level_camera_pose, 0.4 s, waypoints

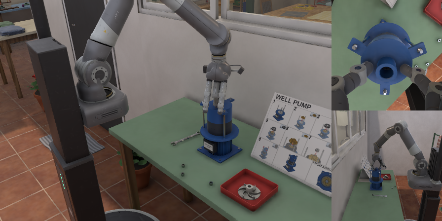R 181 630 1306, 0 100 0, -36 0 -93, 51, tips 0 -38 175, 30 115 165, 0 36 178, -30 113 167. Camera 891, -4 45 89, 100 8 0
R545658576500600500464500407051t500500500i500500500m500500500r500500500

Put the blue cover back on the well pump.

R545657576500600500464500407054i500509493m500503501r500511491
